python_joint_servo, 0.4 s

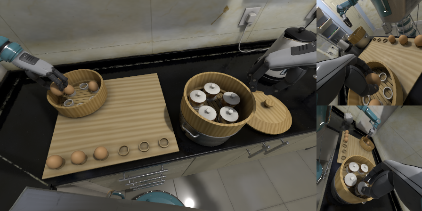R joints 119 71 -103 115 116 -60 -30, 438 -243 249, 1 0 -100, 36 93 0, 18, tips 15 30 124, 21 64 125, 4 63 125. L joints 75 69 -66 70 119 -87 -88, 468 436 141, 0 -1 -100, -6 100 -1, 33, tips 15 -21 124, 21 -69 125, 4 -69 125. Torso joints 288. Base. Head 6 54. Camera 148 8 533, 58 6 -81, 11 -99 0
right.servo_j([2.073, 1.234, -1.801, 2.000, 2.023, -1.040, -0.518])
right.gripper.move(0.018)
right.move_thumb(0.015, 0.030, 0.124)
right.move_index(0.021, 0.064, 0.125)
right.move_middle(0.004, 0.063, 0.125)
left.servo_j([1.304, 1.198, -1.151, 1.217, 2.078, -1.524, -1.539])
left.gripper.move(0.033)
left.move_thumb(0.015, -0.021, 0.124)
left.move_index(0.021, -0.069, 0.125)
left.move_middle(0.004, -0.069, 0.125)
torso.move(0.288)
base.move(0.000, 0.000, 0.000)
head.move(0.112, 0.948)

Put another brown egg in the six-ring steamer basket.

right.move_thumb(0.016, 0.031, 0.124)
left.servo_j([1.231, 1.116, -1.154, 1.045, 2.053, -1.493, -1.670])
left.gripper.move(0.018)
left.move_thumb(0.016, -0.035, 0.121)
left.move_index(0.020, -0.058, 0.122)
left.move_middle(0.004, -0.064, 0.124)
